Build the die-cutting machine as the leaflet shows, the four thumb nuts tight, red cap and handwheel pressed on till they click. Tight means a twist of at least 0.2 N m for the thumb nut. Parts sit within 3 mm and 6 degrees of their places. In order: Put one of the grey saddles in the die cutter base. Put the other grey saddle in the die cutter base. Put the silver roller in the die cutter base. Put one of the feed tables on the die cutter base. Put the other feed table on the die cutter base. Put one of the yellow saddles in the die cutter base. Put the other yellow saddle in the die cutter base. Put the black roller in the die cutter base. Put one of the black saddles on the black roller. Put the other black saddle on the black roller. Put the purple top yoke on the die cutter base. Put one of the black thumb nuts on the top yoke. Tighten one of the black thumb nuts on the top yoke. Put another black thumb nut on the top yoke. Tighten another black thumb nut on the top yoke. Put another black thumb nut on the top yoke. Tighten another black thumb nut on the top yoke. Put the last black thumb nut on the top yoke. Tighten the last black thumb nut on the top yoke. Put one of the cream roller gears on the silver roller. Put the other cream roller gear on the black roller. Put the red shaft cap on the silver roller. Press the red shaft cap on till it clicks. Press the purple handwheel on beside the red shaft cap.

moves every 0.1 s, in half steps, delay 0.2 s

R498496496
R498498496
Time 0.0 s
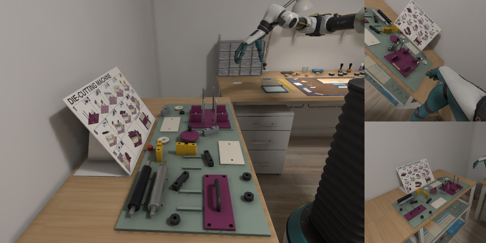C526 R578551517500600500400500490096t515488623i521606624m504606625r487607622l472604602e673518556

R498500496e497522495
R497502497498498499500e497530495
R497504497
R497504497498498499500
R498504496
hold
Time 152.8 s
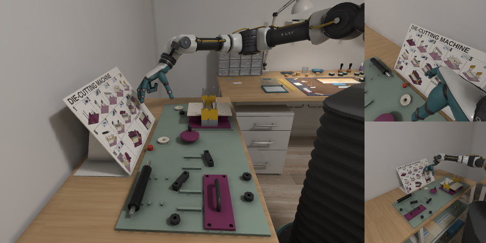C526 R471570449510591459403500477088t515495624i523597626m506599625r490540566l478539560e570528490

R498526403514512508500t500513500i500488500m500488500
R497528395515514510500t500511500i500489500m500488500
R495530388515514510500t500505500i500495500m500495500
R495528391515514510500t500503500i500497500m500495500
R495530391518514509500t500501500m500498500
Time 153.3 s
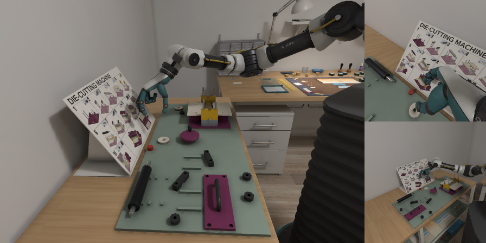C526 R470577427500595469401495487051t515514624i523579625m506581625r490540566l478539560e567556469

R497530392518514509500t501510499i500493499m500494499r500500498l501501498
R497530392518514509500t500504500i500497500m500498500r500499500l501500500
R497532392517514511500t500499500i500502500m500501500
R497532392517514511500m500502500r500500501l500500501
R497532395517512508500
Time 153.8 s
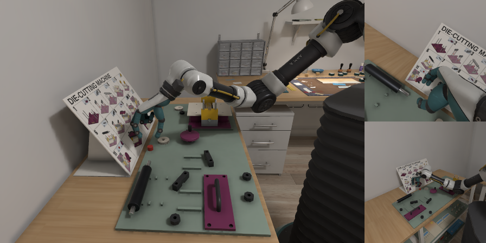C526 R467586399489598484401488499039t515520624i523574625m506576625r490540565l479539559e569571429

R498528401517512508500
R498524413514512508500
R499516435509508508500
R501510460506504505500
R503504484
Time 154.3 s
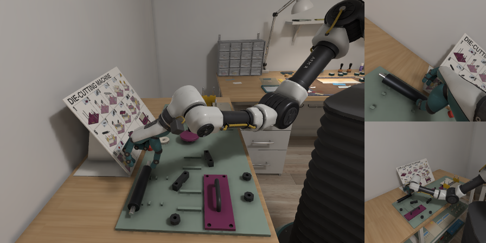C526 R466594374481598499402481508046t515516624i524578625m506577625r490540566l479539560e572567403

hold
R501494498
hold
R504496498502500501500
hold
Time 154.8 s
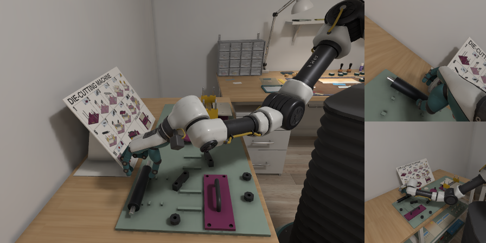C526 R466595370479598501402479508046t515516624i524578625m506577625r490540566l479539560e572566401

hold
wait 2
R502496501
R499496502
hold
hold
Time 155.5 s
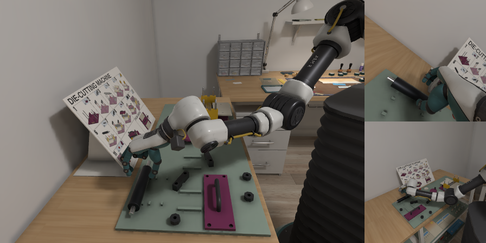C526 R466595370479598502403479508046t515516624i524578625m506577625r490540566l479539560e572566401

hold
R503504497
R501512496
R499522494
R498530493
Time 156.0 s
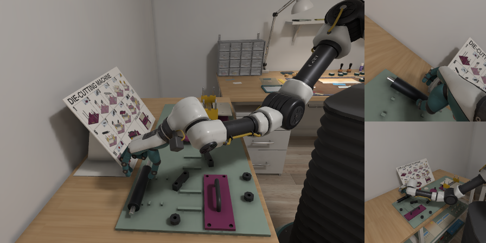C526 R465597370479598502403479508046t515516624i524578625m506577625r490540566l479539560e572566400

R501532493
R503526497
R503516500
R504508501
hold
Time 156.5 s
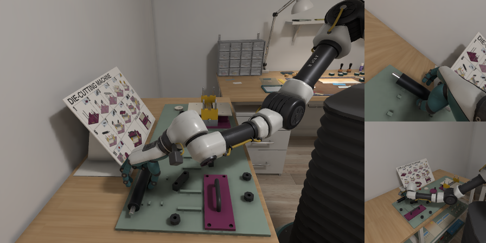C526 R465605369479598502403479508046t515516624i524578625m506577625r490540566l479539560e572565400

R503498500
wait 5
Rt500506500i500495500m500496500
hold
Ri500495500m500496500
Rt500504500i500495500m500496500
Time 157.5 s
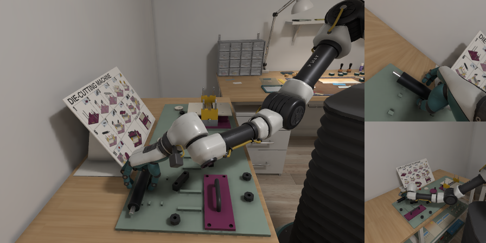C526 R465605369479598502403479508038t515521624i524574625m506574625r490540566l479539560e572565400

Rt500503500i500495500m500496500
Rt500501500i500495500m500496500
Rt500498500i500495500m500496500
Ri500498500m500496500
Rt500499500i500501500m500496500
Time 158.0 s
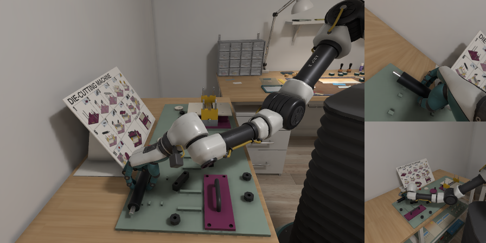C526 R465605369479598502403479508031t515522624i524567626m506568625r490540566l479539560e572566400

Rt500501500i500499500m501500500
Rt501516497i499491498m500494498r500500498l500500499
Rt503531490i498484495m499487494r500500497l500500497
Rt504539483i497479492m499481491r500500497l501500497
Rt504538484r500500497
Ri497478492m499481492r500500497l501501498
Rr500500497l500500498
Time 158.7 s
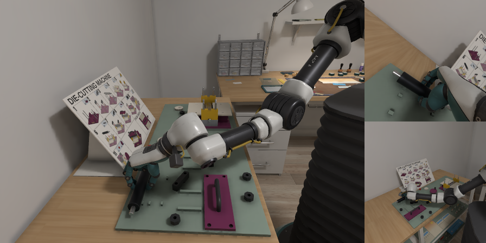C526 R465606369479598502403479508025t515526624i523566625m507566625r490540563l479539557e572566400

Rr500500497l500500498
Rt505538484r500500497l500500498
R503492500
R503488500r500501498l500501498
R503478500500500500500
R503466500
R503456500r499501499l500501499
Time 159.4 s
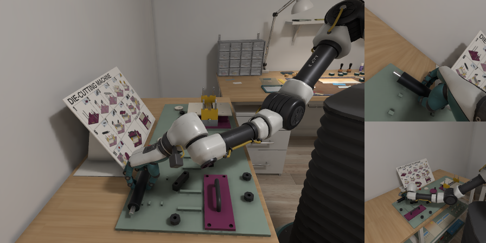C526 R465605369480598502402479508025t515525624i522565625m505566625r490541558l479540552e572566400

R503450500
R503456500
R503466500t503538483r500502499
R503480500
hold
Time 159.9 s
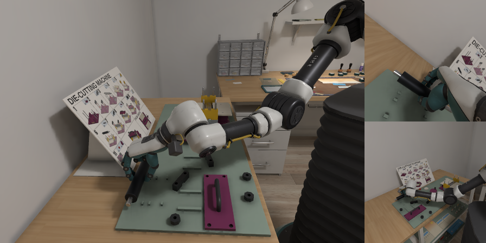C526 R465597369479598502402479508025t515525624i522565625m505565625r490542557l478541551e571565400

hold
hold
B498499496
B493495484
B485490467
B478486451
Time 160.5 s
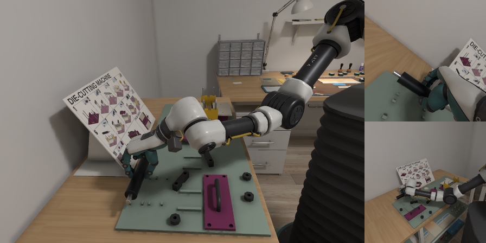C526 R464596371479598502403479509025t515525624i522565625m505565625r490543556l478541551e572565402

B473482440
B470481434
B470481434
B472482438
B477485449
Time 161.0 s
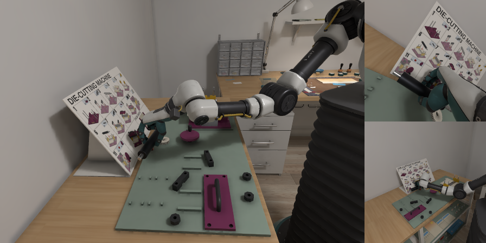C526 R470596425480598506406479528025t515525624i522565625m505565625r490543556l478541551e582565435

B483489463
B491494480
hold
hold
hold
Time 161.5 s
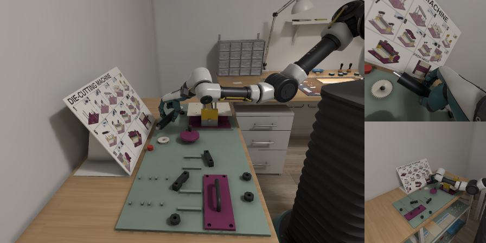C526 R481595460481598508411479541025t514525624i522565625m505565625r490543556l478541551e590564451

hold
hold
Rt503538484i499479492
hold
hold
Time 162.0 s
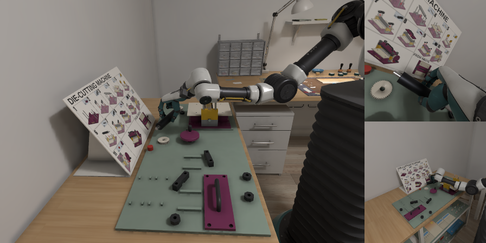C526 R480595459481598508411479541025t514525624i522565625m505565625r490543556l478541551e590565451

hold
hold
R507482501
R515470504500498500500
R530452514500494500500
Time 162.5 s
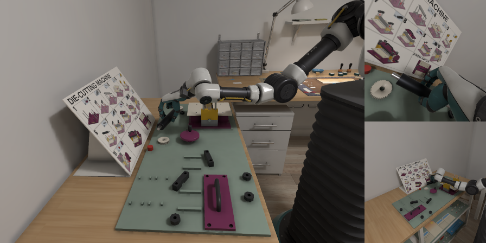C526 R480595459481598509411479541025t513525624i525564625m506566625r490543556l478541551e591565451

R548442523500488500500
R568438534499484502500
R581438542497482500500t505539484
R589440546498480499500
R592440545498478499500
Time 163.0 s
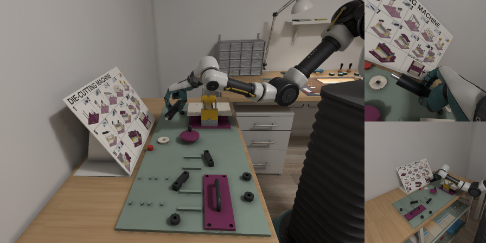C526 R491584465480598506408479533025t513525624i525564625m506566625r490543556l478541551e599573460

R592444545498478499500
R589446546498478499500t506539483
R584458542500478500500
R577472539498480499500
R563492530498486499500
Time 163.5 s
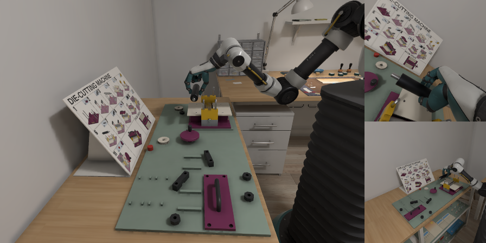C526 R514570477479598501403479515025t513525624i525564625m506566625r490543556l478541551e612576490

R549508522498490499500
R531526509498492499500
R513534500t507539483i496480492
R503536497
R500534497
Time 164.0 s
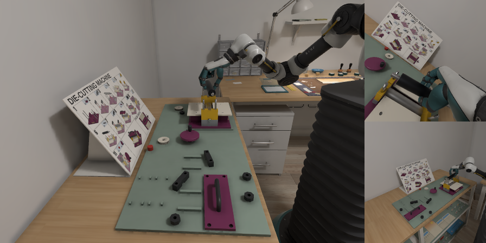C526 R526573484479598498402479505025t513525624i525564625m506565625r490543556l478541551e626568515

R501524498
R504514498
hold
R501496498
hold
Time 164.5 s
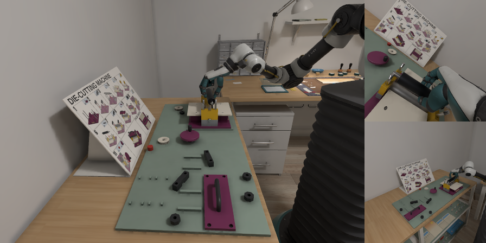C526 R526582484479598498402479505025t514524624i524564625m505565625r490543556l478541551e629571512

hold
R503494497
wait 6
R503492497
R501492496
hold
hold
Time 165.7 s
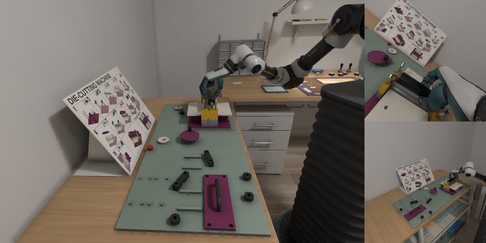C526 R526582484479598498402479505025t514524624i524564625m505565625r490543556l478541551e629572512

R499500494502504501500
R498506490504508501500
R496510489504508501500
R498510490503506500500
R499510494503504500500
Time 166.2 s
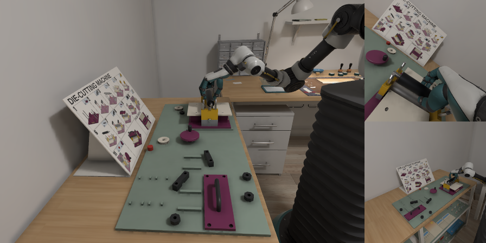C526 R525583483479598500403479508025t515524624i524564625m505565625r490543556l478541551e628577504

R503508497
R503504500
R504500498
hold
R503494497
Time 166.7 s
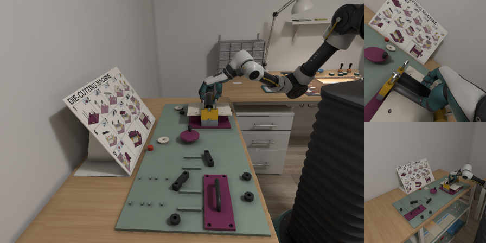C526 R525587482479598502403479510025t515524624i524564625m505565625r490543556l478541551e629579500

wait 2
R501496498t502521494i498489497m500491497
Rt501500500i500499500m500499500
Rt500498500i500502500m500502500
Rt500497500i500504500m500504500
Rt500494500i500509500m500509500r500499502l500499501
Rr500500504l500499504
